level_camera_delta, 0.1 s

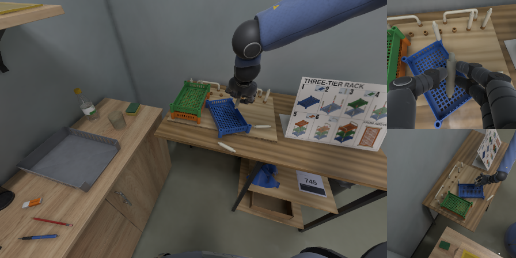R 219 434 626, 20 79 58, 91 7 -41, 13, tips 0 -19 176, 15 16 177, -15 17 177. Base. Camera 629, 0 72 69, 100 0 0

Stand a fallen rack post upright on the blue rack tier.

R512493483508489492487t500505498i500496498m500496498 B500500500
